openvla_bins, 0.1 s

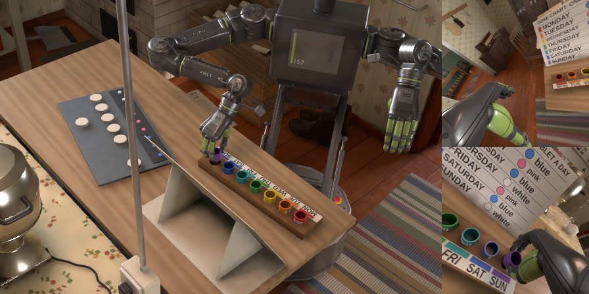R -14 17 1769, -4 74 67, -70 46 -55, 28, tips 15 26 125, 24 68 125, 5 69 126, -10 43 56, -22 42 51. L 454 -36 1531, -4 74 67, 26 -64 72, 96, tips 15 12 123, 21 -106 124, 4 -106 125, -13 -107 122, -28 -104 102. Base. Camera 1262, 4 -74 -67

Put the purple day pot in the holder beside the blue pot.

128 129 129 128 128 128 35 128 128 128 128 128 128 128 128 128 128 128 128 128 128 128 128 128 128 128 128 128 255 128 128 128 128 128 128 128 128 128 128 128 128 128 128 128 128 128 128
